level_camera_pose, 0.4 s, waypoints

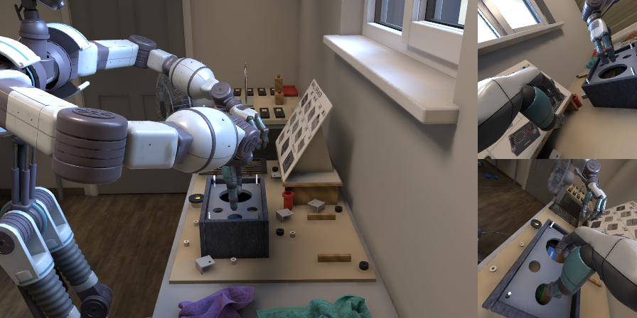R -29 583 1194, 1 100 -1, 1 1 100, 81, tips 21 7 153, 34 109 155, 9 109 155. L 45 552 1536, 31 88 -35, -57 47 68, 34, tips 21 -30 153, 34 -85 154, 9 -86 155. Base. Camera 1588, -1 37 93, 100 3 0
R493646548501600499501501600081t500500500i500500500m500500500 L511638634531588465443547568034t500500500i500500500m500500500 B500500500

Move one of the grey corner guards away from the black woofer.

R500636517508598520533479592081m500501500 L512638634531588465443547568035m500499500
